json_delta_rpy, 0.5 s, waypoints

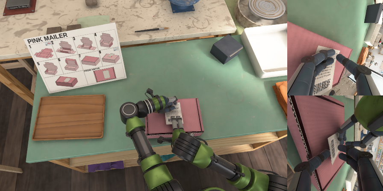R 580 40 970, 76 -32 -57, 52 -22 82, 18, tips 0 -20 146, 12 14 146, -12 15 146. L 666 2 956, -1 -70 -71, -1 -71 70, 3, tips 0 11 145, 12 -8 146, -12 -9 146. Base. Camera 371 261 1828, 41 -16 -90, -42 -91 -3

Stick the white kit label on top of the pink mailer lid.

{"right": {"position": {"x": -53.8, "y": 3.0, "z": 10.0}, "rotation": {"roll": -2.1, "pitch": -4.4, "yaw": 0.2}, "grip": 0.13, "thumb": {"thumb_x": 0.0, "thumb_y": 2.9, "thumb_z": -0.7}, "index": {"index_x": 0.0, "index_y": 0.4, "index_z": 0.0}, "middle": {"middle_x": 0.0, "middle_y": -0.1, "middle_z": 0.0}}, "left": {"position": {"x": -0.5, "y": 0.0, "z": -7.2}, "rotation": {"roll": -0.6, "pitch": 0.1, "yaw": -0.2}, "grip": 0.11, "thumb": {"thumb_x": 0.0, "thumb_y": 0.3, "thumb_z": 0.2}, "index": {"index_x": 0.0, "index_y": -11.2, "index_z": 3.5}, "middle": {"middle_x": 0.0, "middle_y": -12.4, "middle_z": 3.1}}, "base": {"forward": -0.1, "left": 0.0, "turn_left": 0.0}}
